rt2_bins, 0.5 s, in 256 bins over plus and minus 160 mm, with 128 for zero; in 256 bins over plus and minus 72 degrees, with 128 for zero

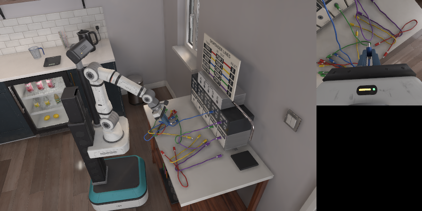R 459 -169 984, 45 -21 -87, -39 -92 1, 15. Base. Camera 333 -1244 1997, 6 78 -63, 99 -12 -6

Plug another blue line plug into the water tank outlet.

0 191 187 114 121 130 155 255 128 128 128
